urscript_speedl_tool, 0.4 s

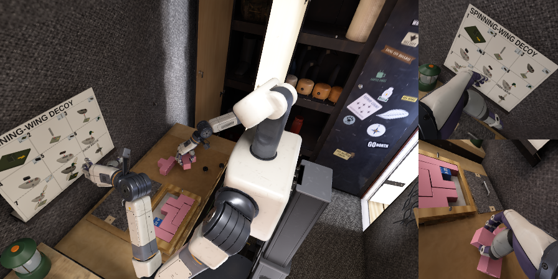R -67 937 904, 1 100 0, -95 1 -32, 35, tips 15 18 125, 24 68 125, 6 69 126, -10 43 56, -22 42 51. L -330 620 588, -25 36 90, 96 3 26, 96, tips 15 12 123, 21 -106 124, 4 -106 125, -13 -107 122, -28 -104 102. Base. Camera 1841, 4 65 76, 100 -7 0

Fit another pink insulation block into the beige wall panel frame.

speedl(in_tool([0.155, 0.149, -0.002, -0.01, -0.01, 0.73]), a=5) # right
rq_move(200) # right
set_thumb([0.000, 0.000, 0.000]) # right
set_index([0.000, 0.000, 0.000]) # right
set_middle([0.000, 0.000, 0.000]) # right
set_ring([0.000, 0.000, 0.000]) # right
set_little([0.000, 0.000, 0.000]) # right
speedl(in_tool([0.000, 0.000, 0.000, 0.00, 0.00, 0.00]), a=5) # left
rq_move(0) # left
set_thumb([0.000, 0.000, 0.000]) # left
set_index([0.000, 0.000, 0.000]) # left
set_middle([0.000, 0.000, 0.000]) # left
set_ring([0.000, 0.000, 0.000]) # left
set_little([0.000, 0.000, 0.000]) # left
set_base([0.000, 0.000, 0.000])
